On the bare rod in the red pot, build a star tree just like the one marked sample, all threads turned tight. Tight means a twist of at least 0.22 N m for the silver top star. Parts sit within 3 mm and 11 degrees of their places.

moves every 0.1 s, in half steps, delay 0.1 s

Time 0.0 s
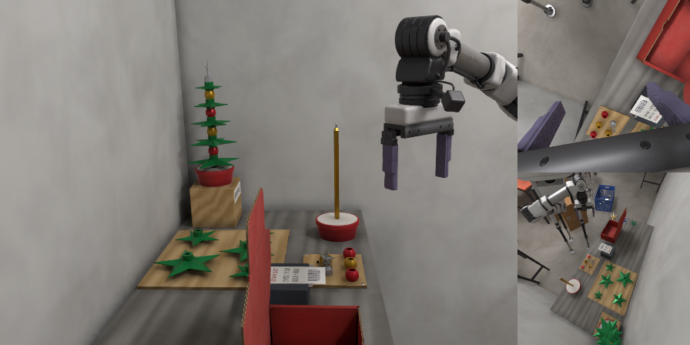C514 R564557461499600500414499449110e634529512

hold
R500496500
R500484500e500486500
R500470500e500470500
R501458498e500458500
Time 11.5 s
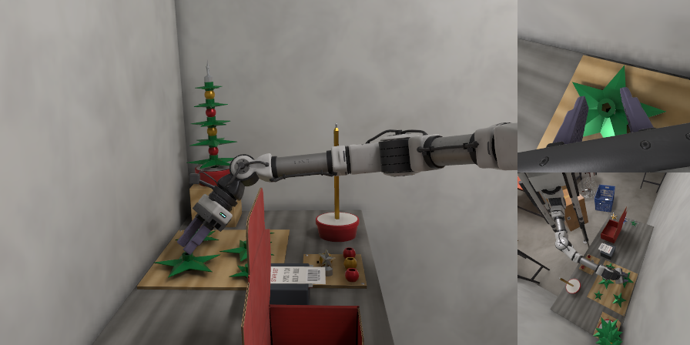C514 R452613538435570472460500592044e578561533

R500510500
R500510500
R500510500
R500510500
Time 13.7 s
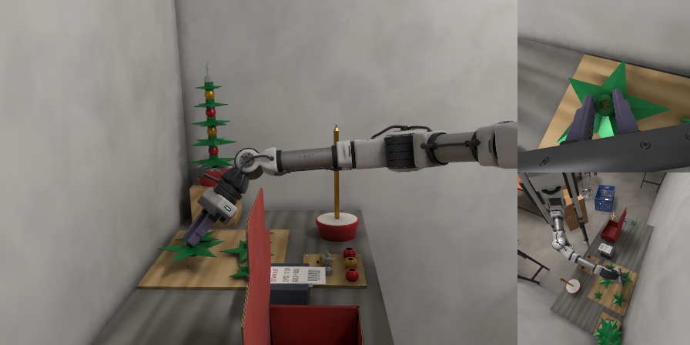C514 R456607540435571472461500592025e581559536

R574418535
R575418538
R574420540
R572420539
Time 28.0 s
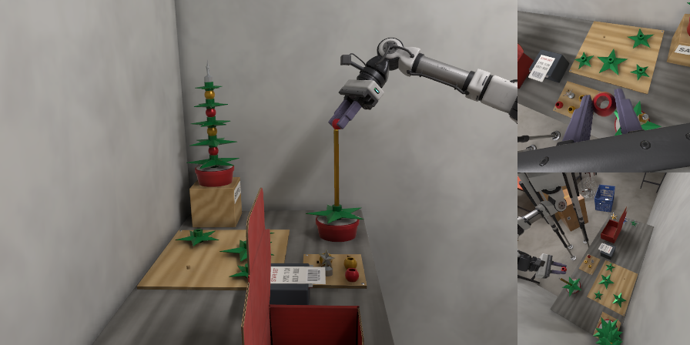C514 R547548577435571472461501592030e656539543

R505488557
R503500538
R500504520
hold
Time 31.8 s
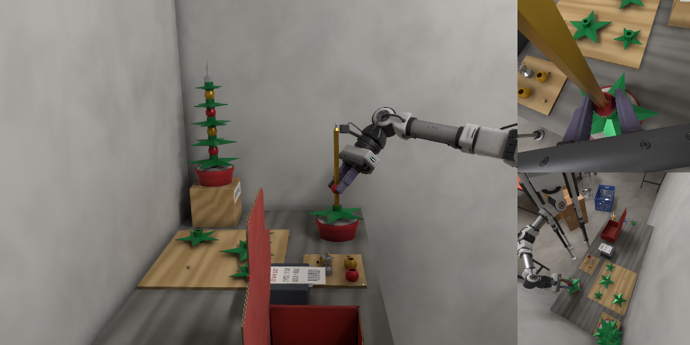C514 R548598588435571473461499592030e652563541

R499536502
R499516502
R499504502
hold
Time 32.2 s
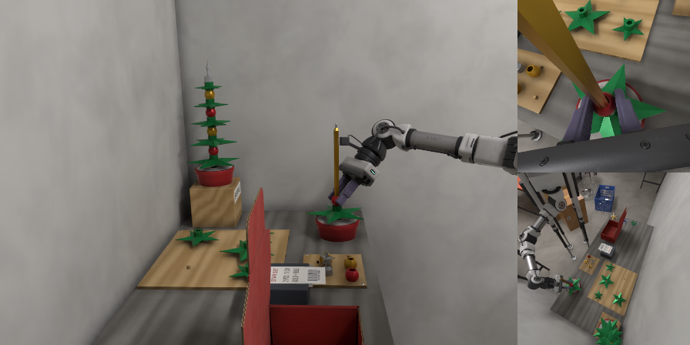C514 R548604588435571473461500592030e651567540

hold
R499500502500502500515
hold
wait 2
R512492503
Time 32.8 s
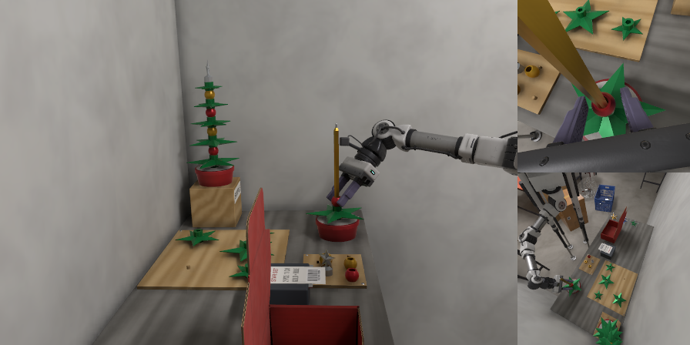C514 R548604588435571473462500592045e651567540

R531482509
R550472507
R564464494500504500500
R554462467500508500500
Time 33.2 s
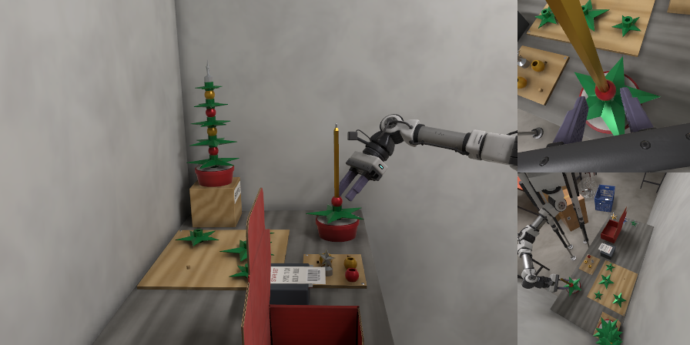C514 R555600589435571474462499593045e655565540

R530468439500510500500
R492480420500510500500
R460488412498512499500
R435496416497514501500
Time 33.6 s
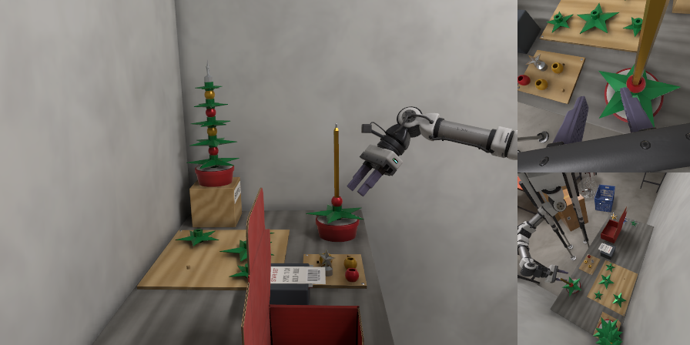C514 R560594578433571479468499595045e668565533

R419502426499516502500
R408506441500516500500
R400510455500516500500
R395514470500518500500
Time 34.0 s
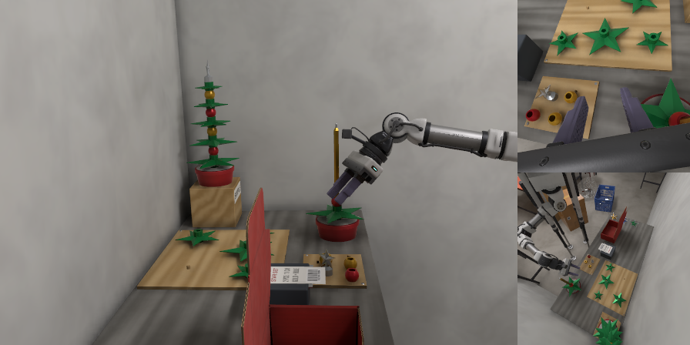C514 R541594561431571487481499598045e667565534

R393516480500518500500
R393522489500516500500
R392526497499516502500
R392530502499516502500
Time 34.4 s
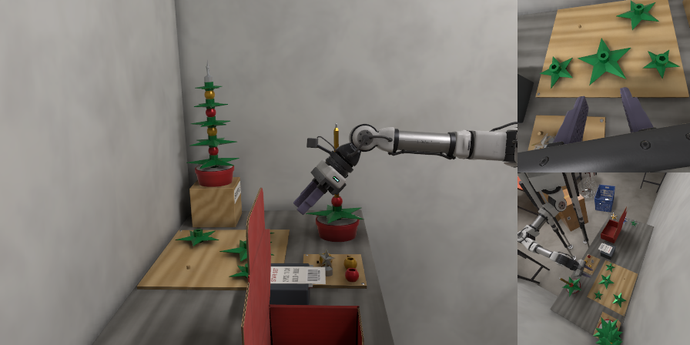C514 R518598557430571495492500600045e651562542

R394534503502516501500
R400538503502514501500
R411542504502512501500
R432540505
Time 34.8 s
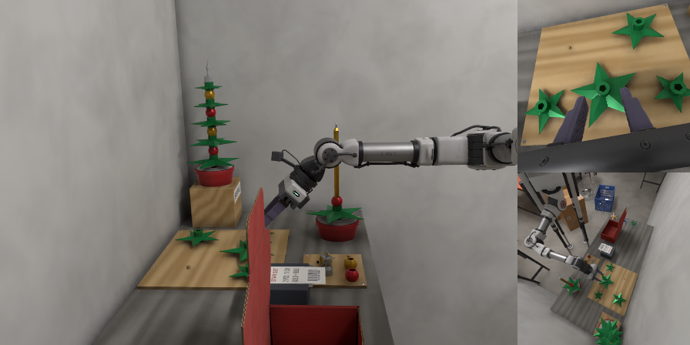C514 R496606557429570502503500600045e631563546

R454530506500504500500
R476520505
R490508502
hold
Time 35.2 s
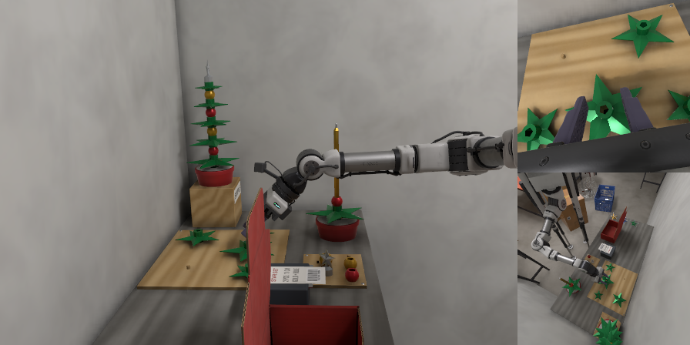C514 R488611558429571504505500600045e620566545

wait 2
R500502500
R501506498
R502510496
R500512496
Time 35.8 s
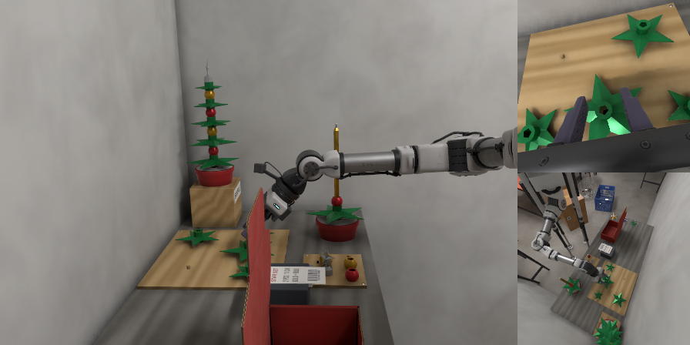C514 R487612558429570504505500600045e620566545

R500512496
R500512496
R502510496
R501510498
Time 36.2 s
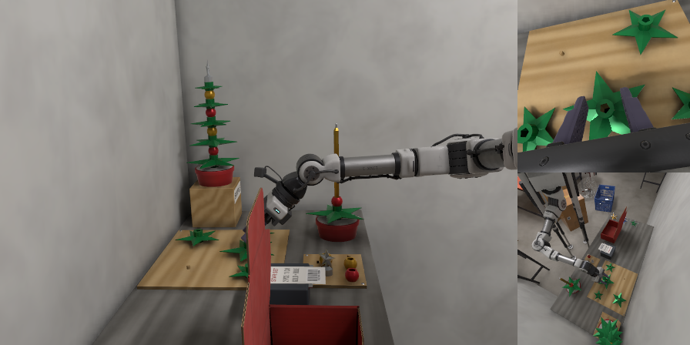C514 R487614557429570504505500600045e620567545

R502512501
R500512500
R500512500
R500510500
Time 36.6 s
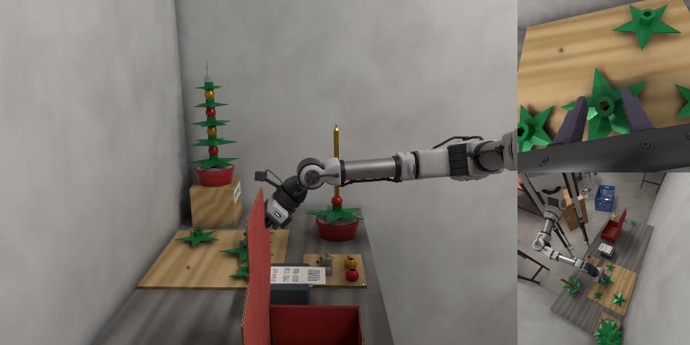C514 R488617556429570504505500600045e620569544

R500508500
R500504500
hold
R500500500500500500471
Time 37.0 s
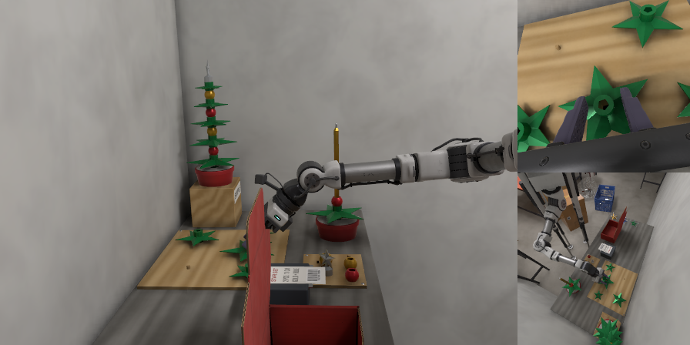C514 R488618556429571504505500600045e620569544

hold
hold
hold
hold
hold
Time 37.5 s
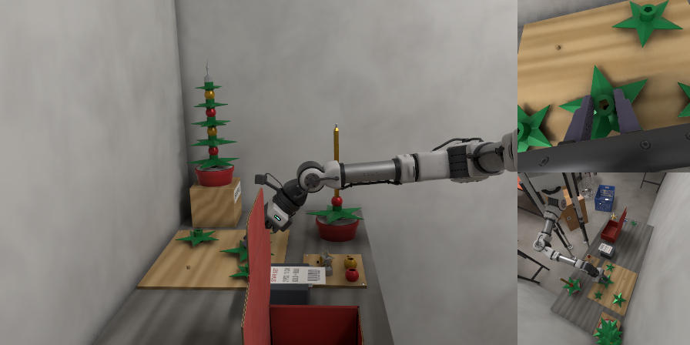C514 R488618556429571504505500600026e620569544

hold
hold
R502476501
R507448503
R522422510500496500500
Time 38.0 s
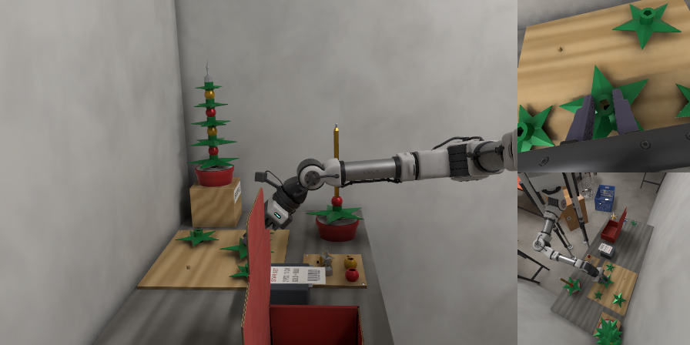C514 R488615556429570504505500600025e620569544

R535410514500494500500
R542400519500490500500
R544398520500488500500
R544398520500486500500
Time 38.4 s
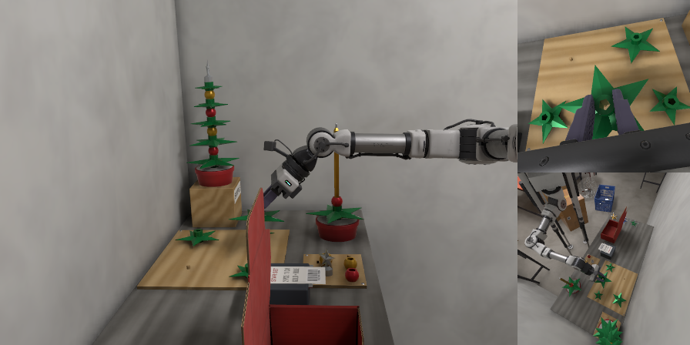C514 R495596560429570500500499600025e626560547

R544400520500484500500
R544400524500484500500
R546400525500484500500
R548402526498484499500
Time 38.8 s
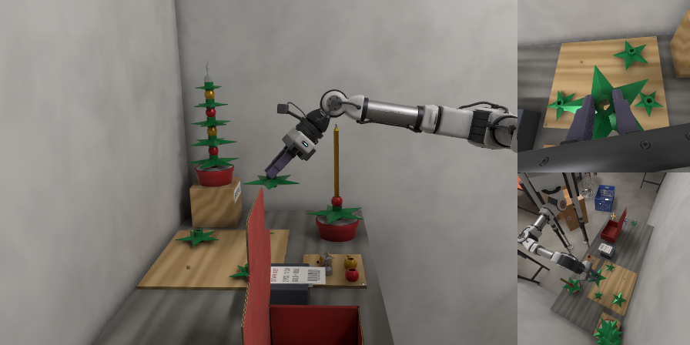C514 R505574565429570493489499599025e633551547

R548404526498482499500
R552408530500482500500
R557410534500484500500
R564416538500484500500
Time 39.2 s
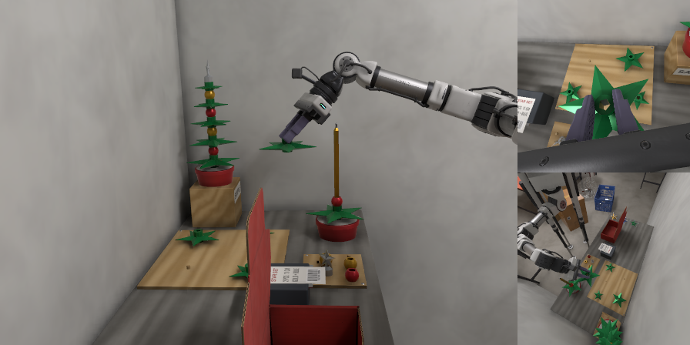C514 R516554571431570484477499597025e636543548

R571426538500484500500
R580442542500486500500
R586460547500488500500
R587484546500490500500
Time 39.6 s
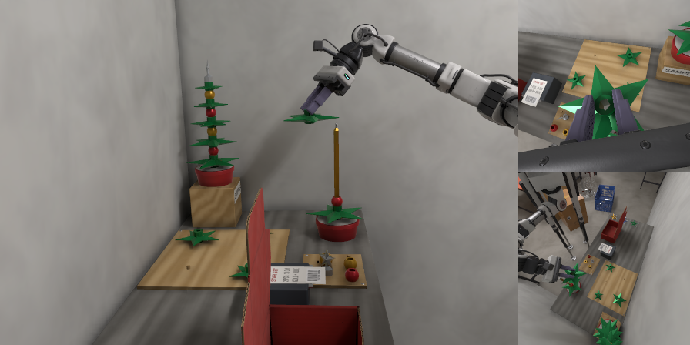C514 R532540579433570477467500594025e639537547

R579502540500490500500
R559512529
R538512519
R517508510
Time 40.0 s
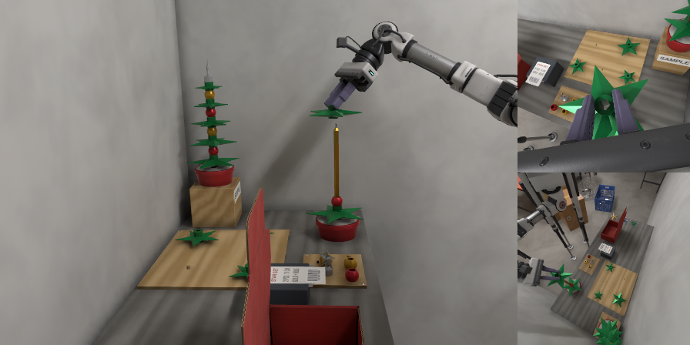C514 R546539586434570473462499592025e645537546

R505504502
hold
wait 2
R499502502
R499506502
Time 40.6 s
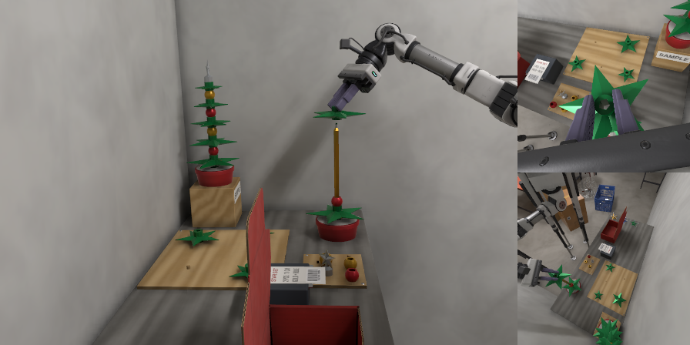C514 R548541587434570473462500592025e646537546

R499510502
R500510500
R500510500
R500510500
